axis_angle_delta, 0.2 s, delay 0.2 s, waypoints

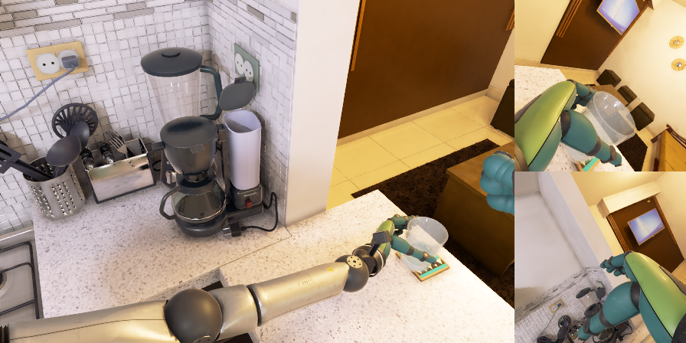R 417 -119 612, -21 96 -18, 87 27 40, 96, tips 15 -12 123, 21 106 124, 4 106 125, -13 107 122, -28 104 102. L 907 94 89, 81 -53 -25, -56 -83 -5, 96, tips 15 9 124, 21 -103 125, 4 -102 126, -13 -102 122, -27 -98 106. Camera 271 -150 767, 45 62 -64, 81 -59 0

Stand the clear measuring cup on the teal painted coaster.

left position: -0.4 0.1 0.1; rotation: 0.46 -0.76 0.46 0.4; thumb: 0.0 0.1 0.0; index: 0.0 0.0 0.0; middle: 0.0 0.0 0.0; ring: 0.0 -0.1 0.0; little: -0.1 -0.4 -0.1
